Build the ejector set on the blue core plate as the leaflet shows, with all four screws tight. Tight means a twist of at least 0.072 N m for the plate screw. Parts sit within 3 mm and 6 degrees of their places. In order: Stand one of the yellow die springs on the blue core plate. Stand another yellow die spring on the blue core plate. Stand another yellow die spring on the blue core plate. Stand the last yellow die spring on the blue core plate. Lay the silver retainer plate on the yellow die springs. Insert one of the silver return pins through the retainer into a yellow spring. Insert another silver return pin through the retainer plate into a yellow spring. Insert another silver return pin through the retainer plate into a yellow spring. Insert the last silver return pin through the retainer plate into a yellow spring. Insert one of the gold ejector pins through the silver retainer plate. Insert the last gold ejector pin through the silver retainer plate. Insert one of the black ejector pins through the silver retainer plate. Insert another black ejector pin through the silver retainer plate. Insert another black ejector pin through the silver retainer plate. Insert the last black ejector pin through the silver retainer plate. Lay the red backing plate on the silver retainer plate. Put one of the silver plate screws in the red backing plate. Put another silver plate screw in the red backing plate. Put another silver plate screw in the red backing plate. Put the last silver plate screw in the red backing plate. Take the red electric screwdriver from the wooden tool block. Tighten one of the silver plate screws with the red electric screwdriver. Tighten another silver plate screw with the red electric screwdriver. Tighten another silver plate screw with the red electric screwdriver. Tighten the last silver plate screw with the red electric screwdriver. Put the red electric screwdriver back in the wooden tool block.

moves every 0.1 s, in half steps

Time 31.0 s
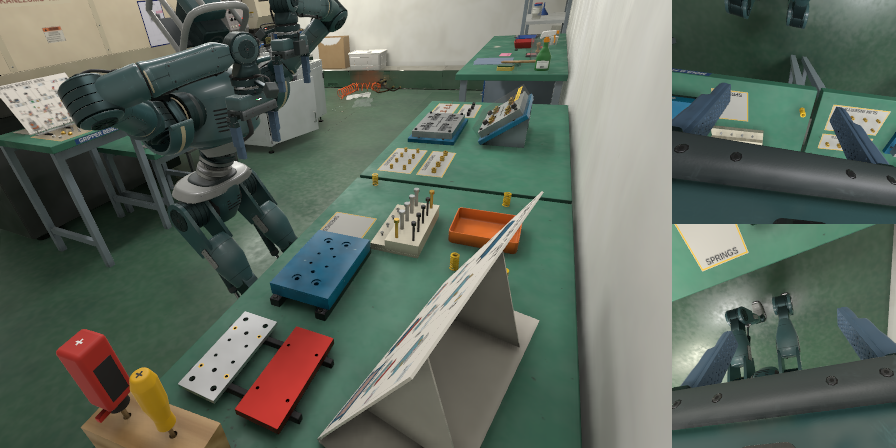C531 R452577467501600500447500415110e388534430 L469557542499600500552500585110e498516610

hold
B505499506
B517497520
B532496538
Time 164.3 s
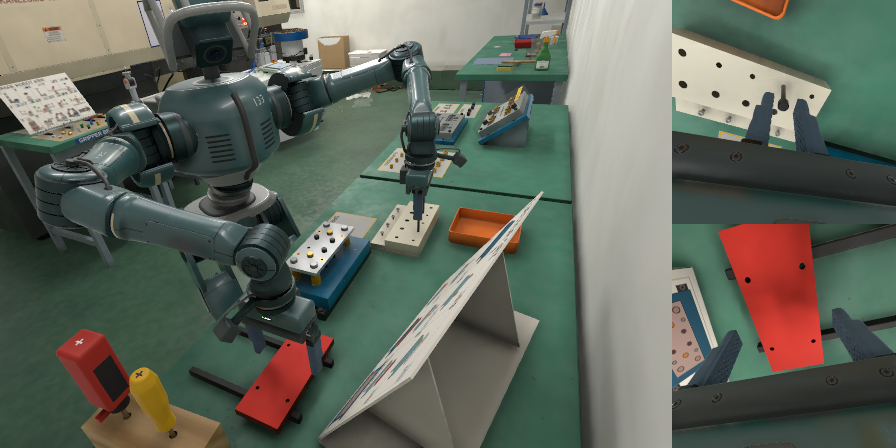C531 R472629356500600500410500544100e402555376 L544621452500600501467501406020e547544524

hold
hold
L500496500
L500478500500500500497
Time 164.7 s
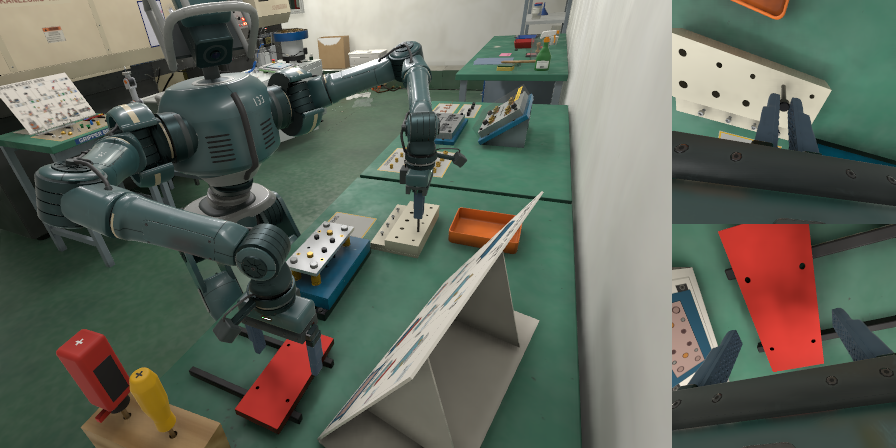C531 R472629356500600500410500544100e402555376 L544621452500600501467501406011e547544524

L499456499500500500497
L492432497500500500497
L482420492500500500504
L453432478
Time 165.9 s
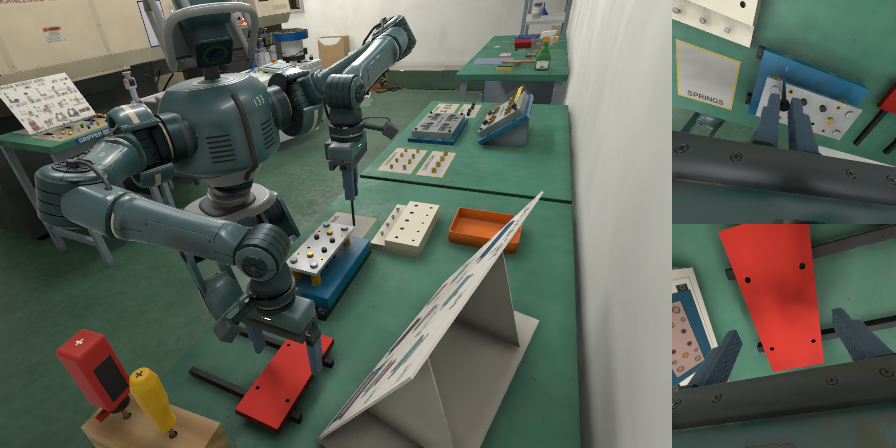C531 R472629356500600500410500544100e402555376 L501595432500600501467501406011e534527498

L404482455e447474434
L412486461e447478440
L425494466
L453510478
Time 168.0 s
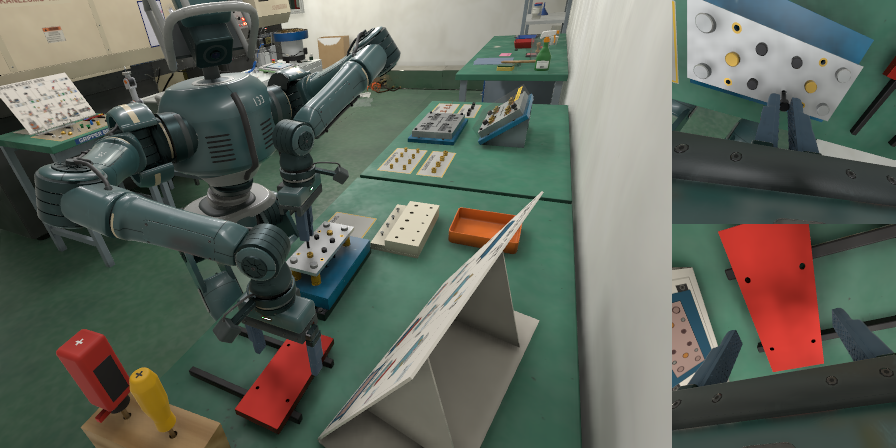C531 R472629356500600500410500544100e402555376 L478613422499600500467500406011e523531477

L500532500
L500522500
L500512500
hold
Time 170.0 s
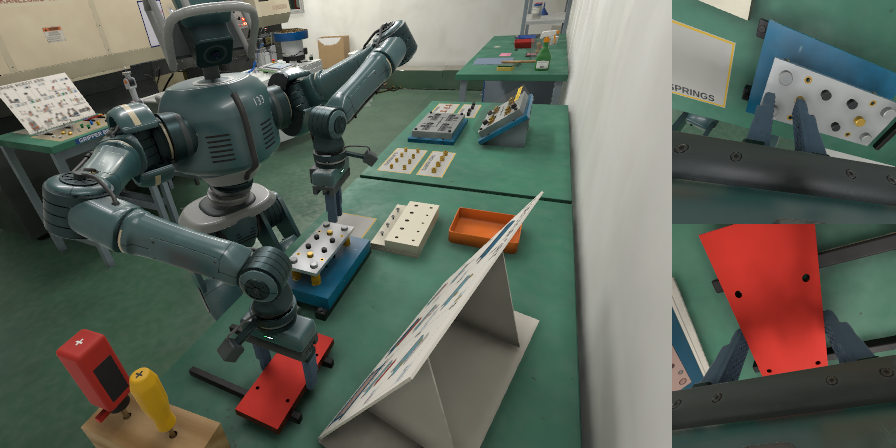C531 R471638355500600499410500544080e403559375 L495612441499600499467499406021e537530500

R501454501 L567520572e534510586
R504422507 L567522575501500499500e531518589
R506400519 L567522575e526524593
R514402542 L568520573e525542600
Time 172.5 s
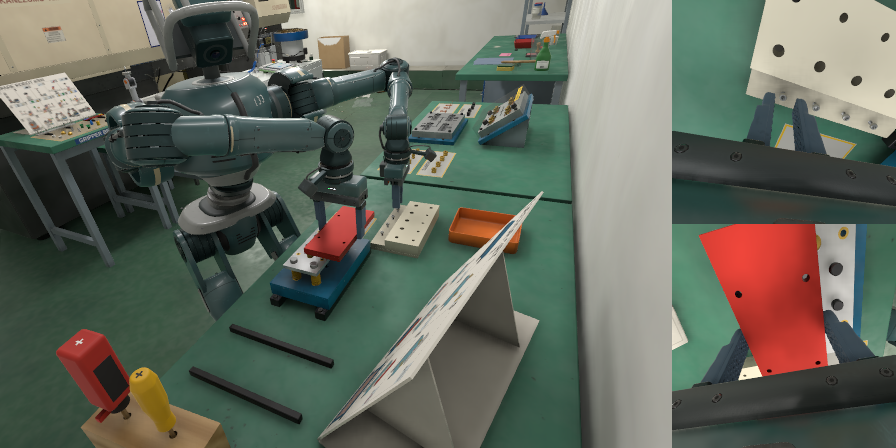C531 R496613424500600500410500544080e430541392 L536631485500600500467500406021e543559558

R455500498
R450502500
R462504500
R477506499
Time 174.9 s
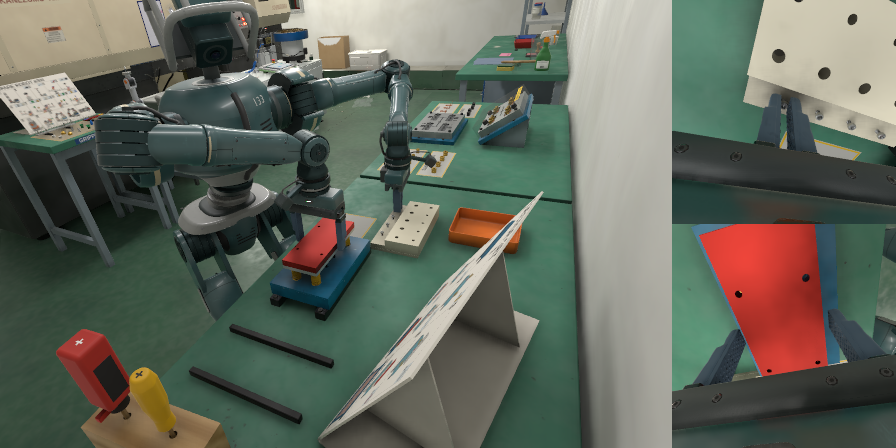C531 R485618424500600500410500544092e423541387 L536635485500600501467501406008e543560558

hold
hold
R500488500
R500468500
R491454487
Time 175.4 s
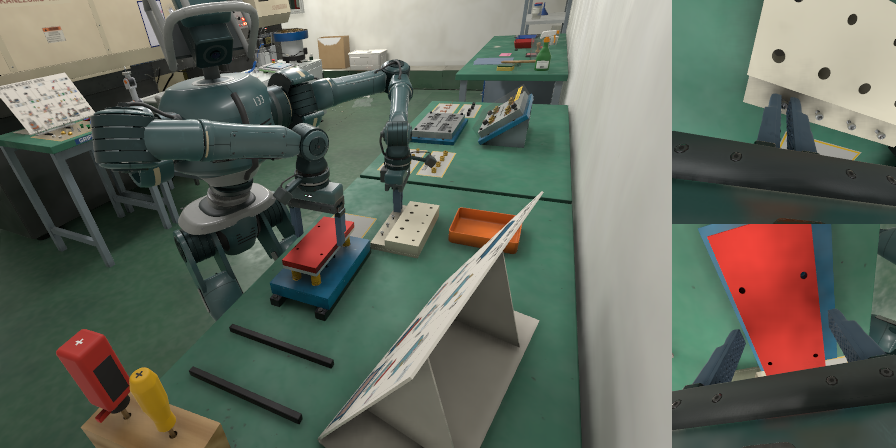C531 R485614424500600500410500544092e423540387 L536635485500600500467501406008e543560558

R474448466
R457454445500498500470
R446462427500496500500
R441468419e412492475 L500490500
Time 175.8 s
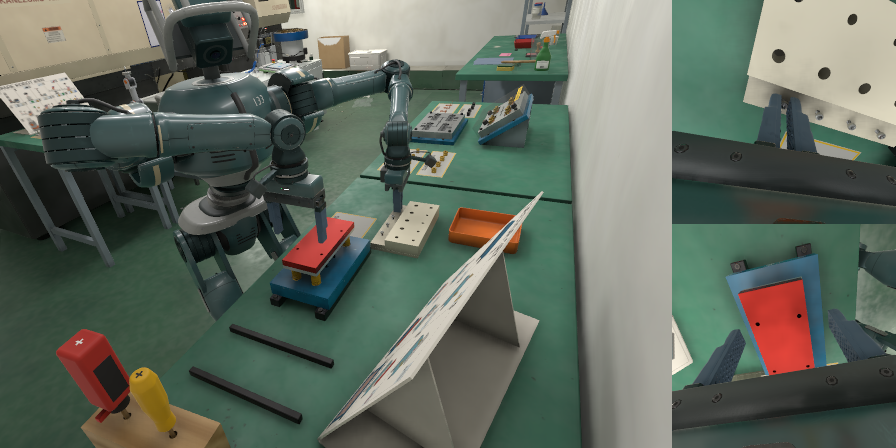C531 R475604410500600500410500543092e409537382 L536635485500600501467501406008e543560558

R439470417500498500500e412494481 L500472500
R438470418e416500486 L490448493
R437470417501498501500e418508488 L475430479
R438470416501496501500e424508494 L458432463
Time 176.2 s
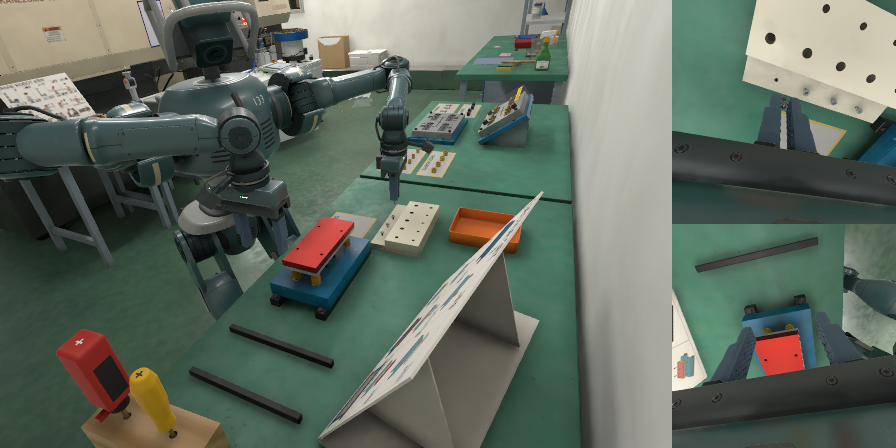C531 R461597391500600501409500541062e389537378 L532623482500600500467500406008e543557557

R439470417e429506500 L440450447
R439470417499498501500e433508502 L430464437
R439470417497496500500e440510503 L426470432
R439470417500496500500e447510505 L426470432
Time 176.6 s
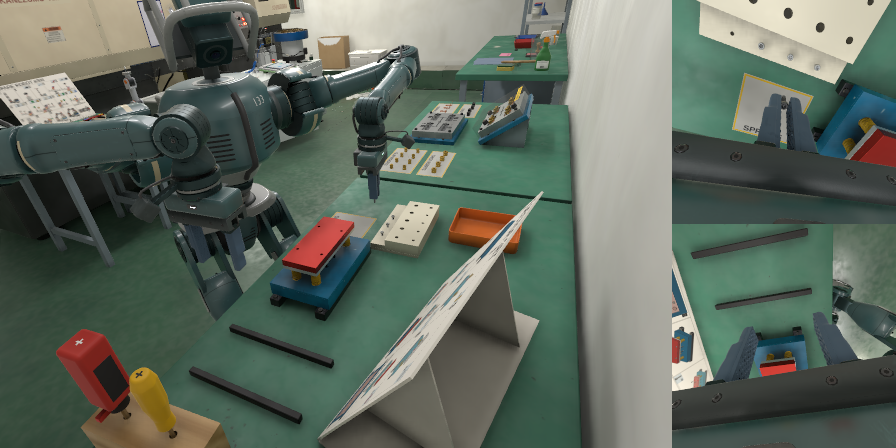C531 R447591373500600500408500539062e374539378 L517614468501600501467501406008e547548538

R439470417500498500500e454508507 L426470435
R439470417500498500500 L425470433
R439470420 L427470434
R441470419499498501500 L427470434e470462403
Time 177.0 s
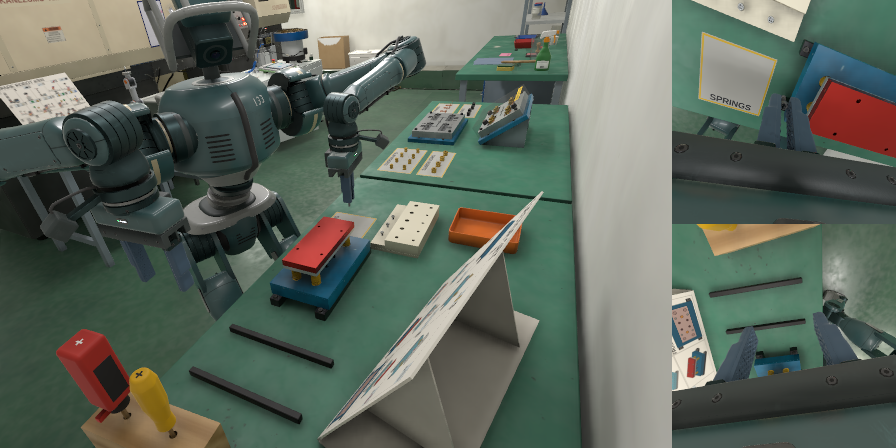C531 R434584354500600501407500538062e365541380 L500607452501600500467501406008e545540515

R441470419497496500500 L427470434
R441470419499496499500 L432474438
R445470423 L441484445
R454484436499498501500e504492502 L458500460499498501500
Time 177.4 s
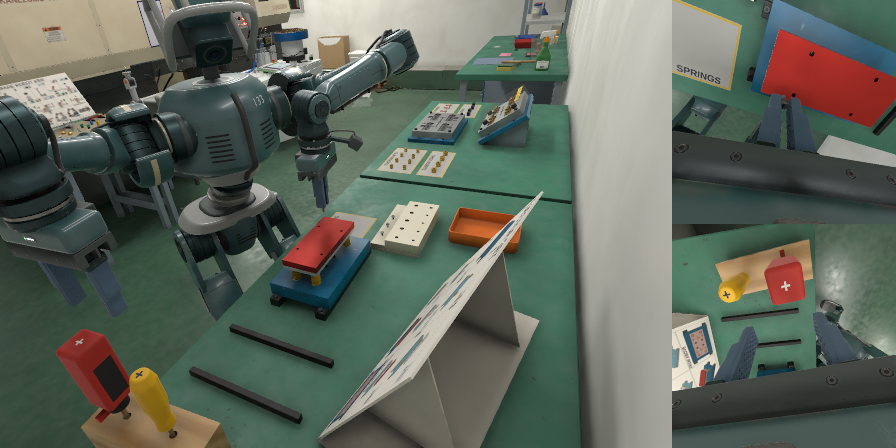C531 R421578336501600501407500536062e363542380 L486603439500600500467500406008e537534496

R468508456 L477518478
R483522475 L492526491
R495524488 L499528499500500500500
R500516497 L499520501
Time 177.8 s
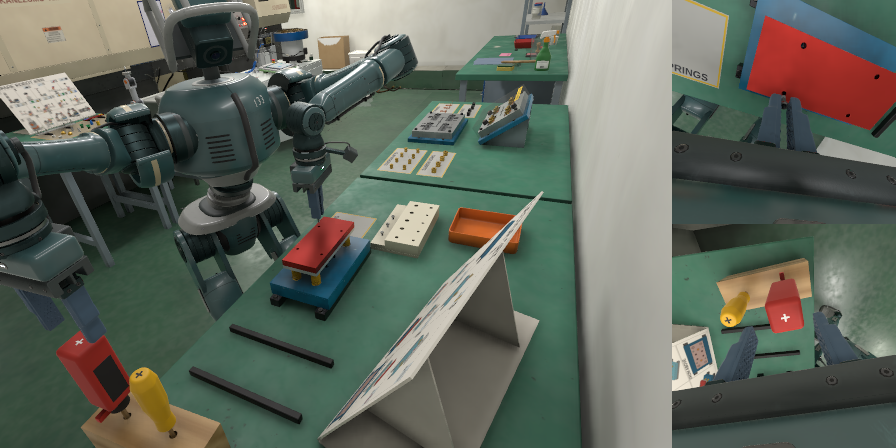C531 R418582331500600500406500535062e363542380 L484608438500600500468500405008e535536491

R500508500 L500510500
hold
hold
hold
L500504500
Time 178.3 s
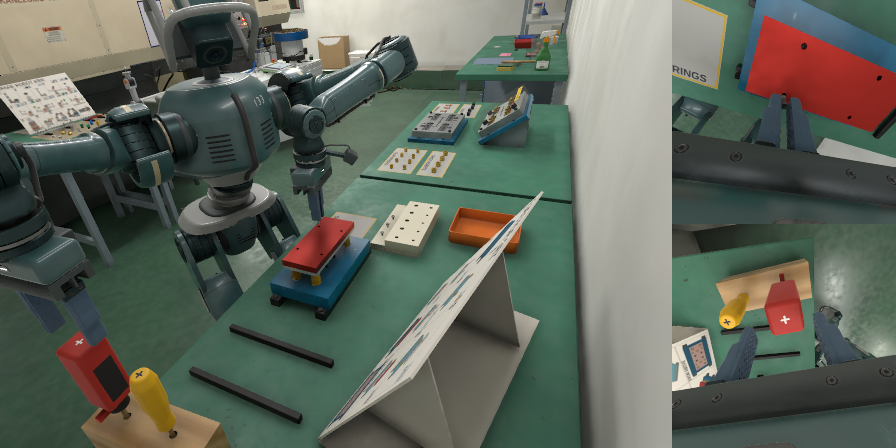C531 R417583331500600500406500535062e362543380 L484609437500600500468500405008e535536490

L500508500
L499510501
L497508500
L497510500
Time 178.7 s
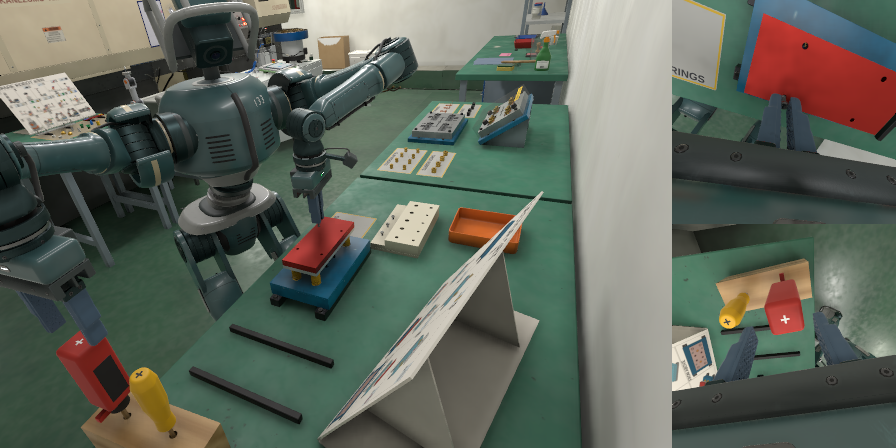C531 R418582331500600500406500535062e362543380 L483611437500600500468500405008e535537490

L500514500
L500516500
L500516500
hold
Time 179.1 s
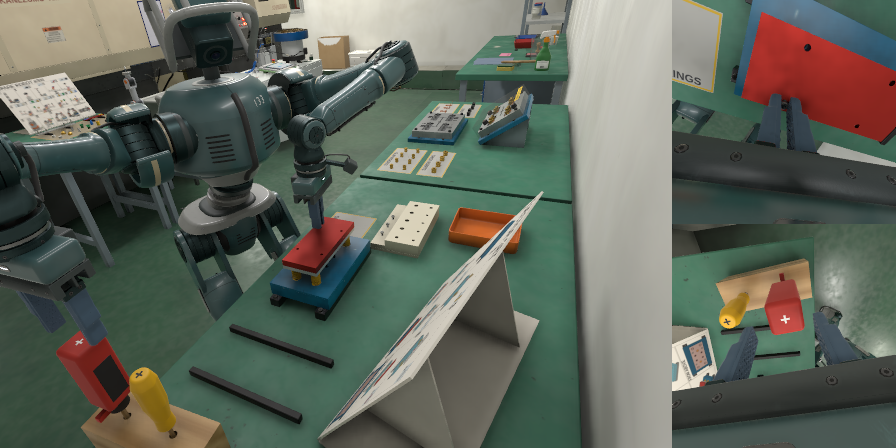C531 R418582331500600500406500535062e363543380 L483615438500600500468500405008e535539489

L500502500
hold
hold
L500500500500500500508
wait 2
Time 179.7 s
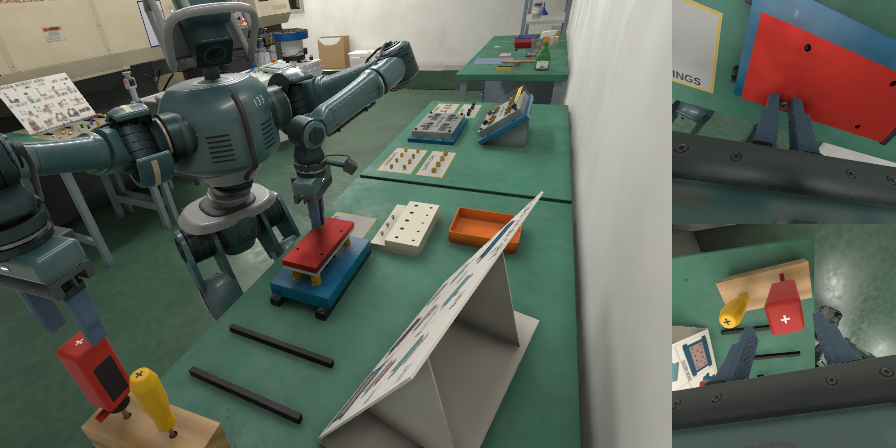C531 R418582331500600500406500535062e363543380 L483615438500600500468500405016e535539489

hold
L500490500
L501474501
L511466509
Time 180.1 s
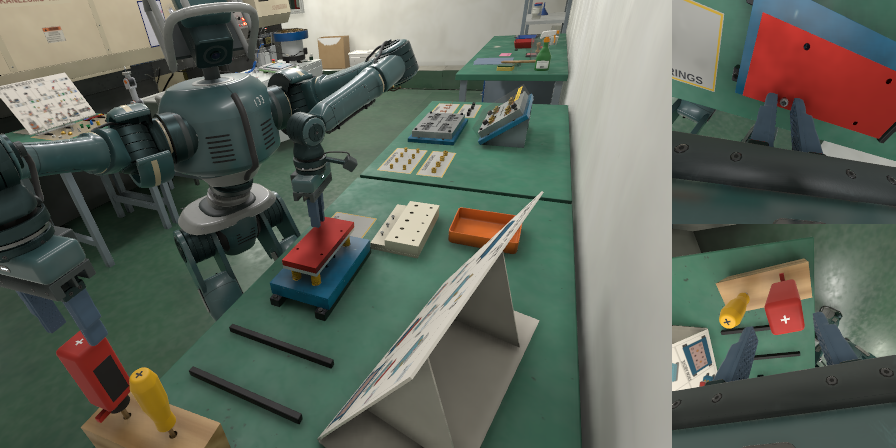C531 R418583331500600500406500535062e363543380 L483612438500600500468500405016e535538490

L528474521
L548492537500500500504
L565510552
L574520559e536518586
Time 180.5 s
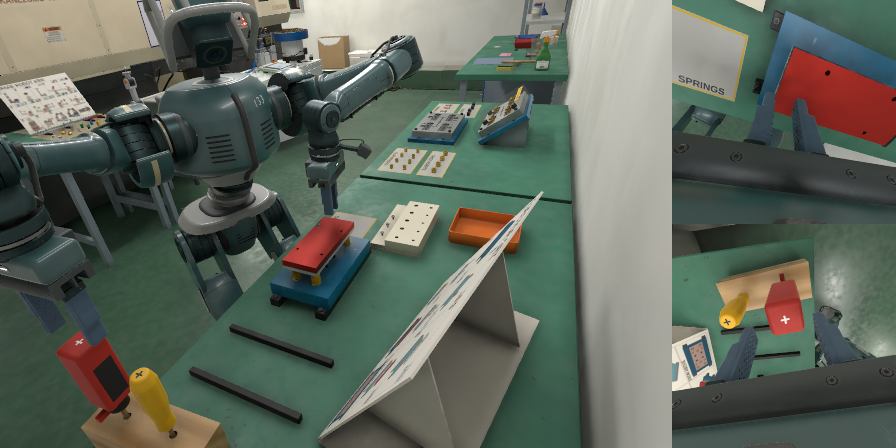C531 R418583331500600500406500535062e362543380 L493609445500600500468500405020e541538502

L577524562501500501500e532522593
L577522562e525524597
L576522561e518526595
L577522559
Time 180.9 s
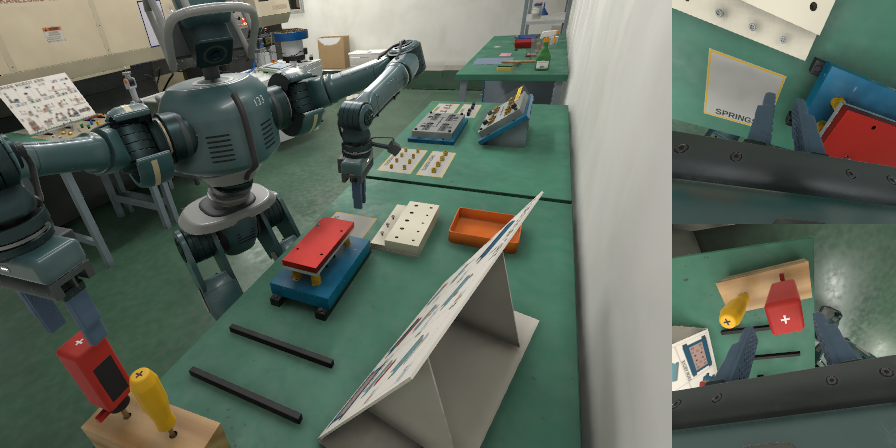C531 R418582331500600500406500535062e362543380 L511614459499600500468500405020e547544524

L578524561
L574530559
L569536554501500499500
L552542542
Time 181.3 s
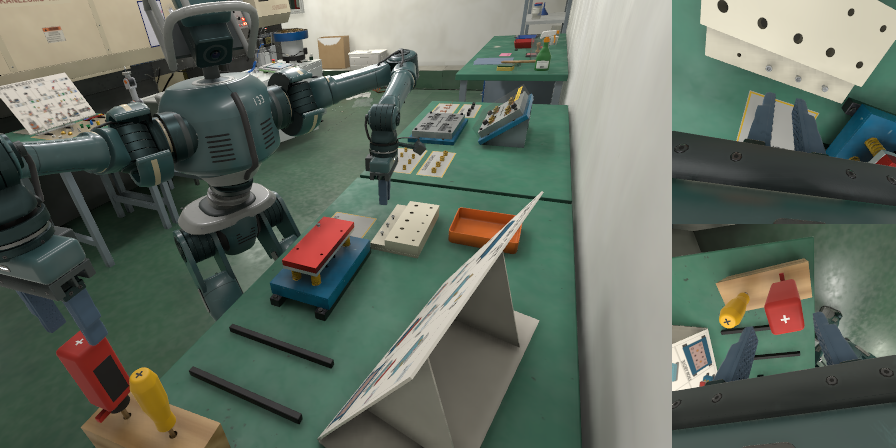C531 R418582331500600500406500535062e362543380 L527621473499600501468500405020e547552544

L529548522
R500500500 L512542508
L504530502
L500518500
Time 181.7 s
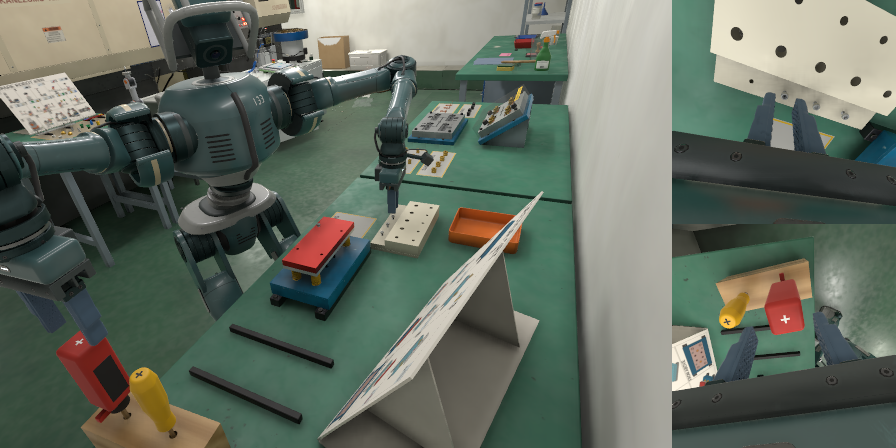C531 R418583331500600500406500535062e362543380 L531630476500600501468501405020e546556547

hold
hold
hold
L500508500e500494494
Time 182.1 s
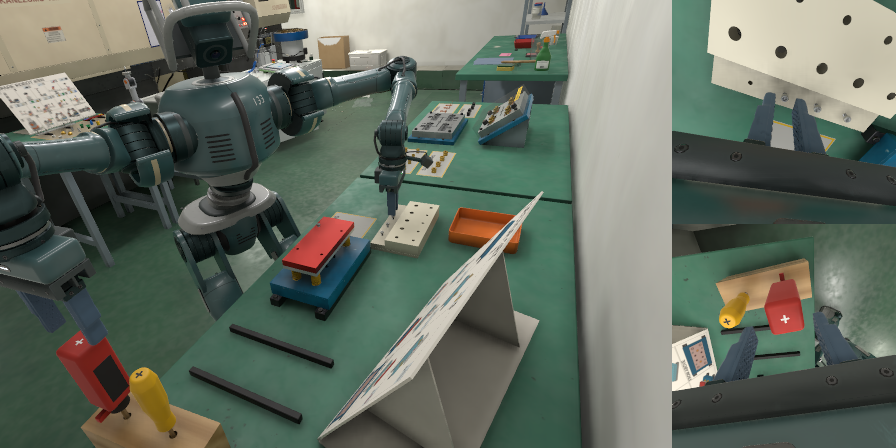C531 R418582331500600500406500535062e362542380 L531631476500600501468501405020e547556547

L500516497
L500518497
L500518500
hold
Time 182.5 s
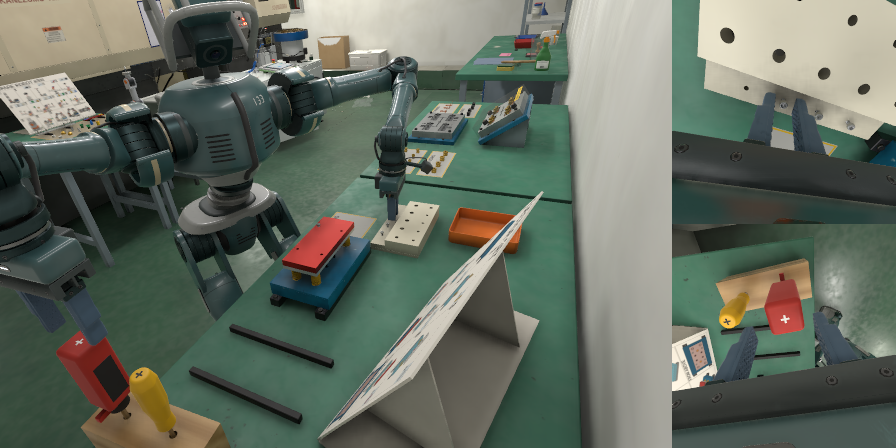C531 R418582331500600500406500535062e362543380 L531635476500600501468501405020e547556545

hold
L500500500500500500486
hold
hold
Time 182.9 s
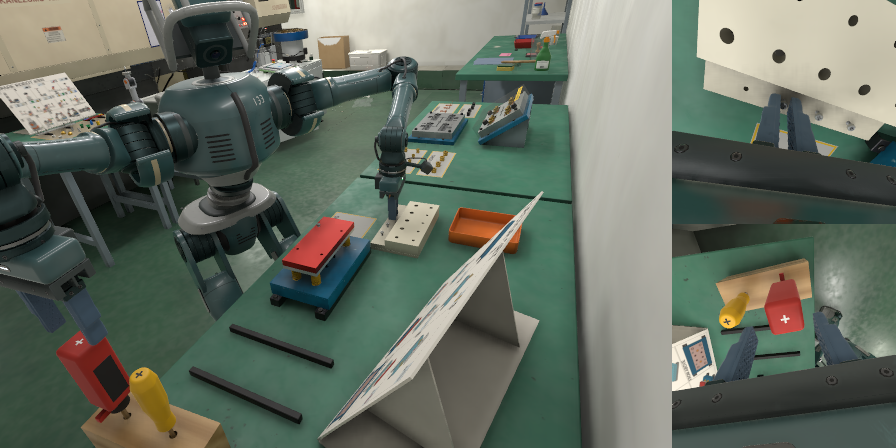C531 R418582331500600500406500535062e362543380 L531635476500600501468501405009e547556545

hold
L499498501
L499482501
L497462497
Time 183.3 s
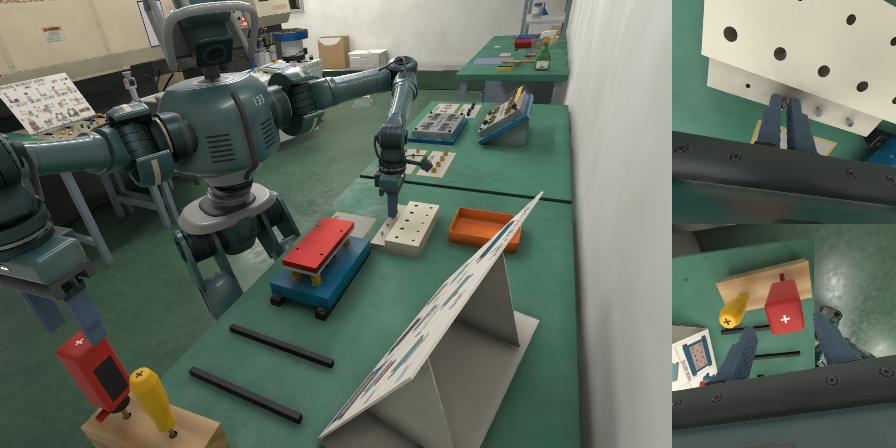C531 R418582331500600500406500535062e362543380 L531632476500600501468501405008e547556546

L487448480
L472442461
L455446443
L446454430e503458412
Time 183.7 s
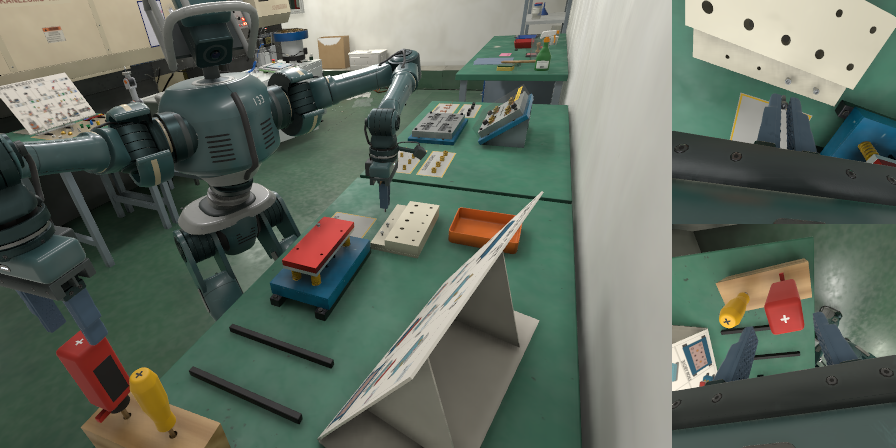C531 R418582332500600500406500535062e362542380 L524620466500600501468501405008e548550538

L443458427
L443458427
L445458426
L443458424
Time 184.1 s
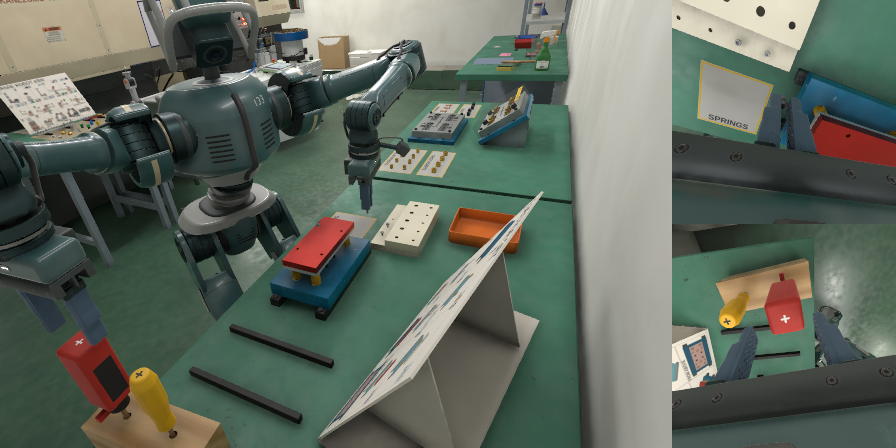C531 R418582331500600500406500535062e362543380 L511611449500600501468501405008e546542517

L442460426
L445462429e466470419
L453470437
L461482449497500500500
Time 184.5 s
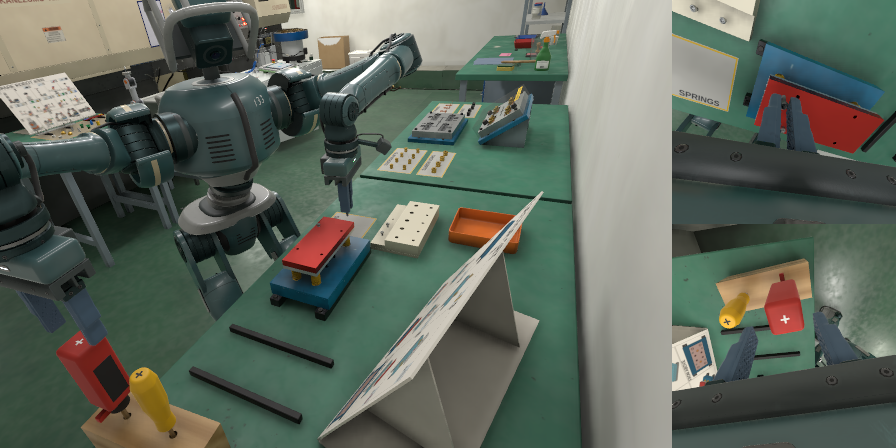C531 R418582331500600500406500535062e362543380 L499603434500600501468501405008e539536499

L477504469
L489522485
L496528496
L500524500
